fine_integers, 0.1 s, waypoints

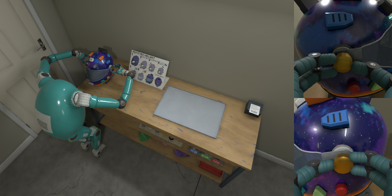R 558 -133 996, 3 100 -1, 100 -4 -8, 21, tips 0 -20 130, 12 17 130, -12 18 131. L 556 149 994, -4 -100 -1, -98 4 -19, 21, tips 0 21 129, 12 -18 131, -12 -16 131. Base. Camera -425 -1150 2211, 52 33 -79, 49 -87 -5
55771,-13347,99638,-12808,-11437,-11696,2070,0,-2028,12962,1152,1702,13016,-1152,1802,13077,55645,14881,99396,10922,-13744,13162,2055,0,2077,12941,1151,-1780,13076,-1152,-1597,13084,0,0,0

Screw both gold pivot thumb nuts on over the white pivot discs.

55724,-13139,99513,-15594,-5219,-5171,626,0,1,11840,1151,-155,11891,-1152,-280,11697,55692,14688,99428,4954,-19706,19029,629,0,-29,11724,1151,223,11878,-1152,280,11916,-11,49,5
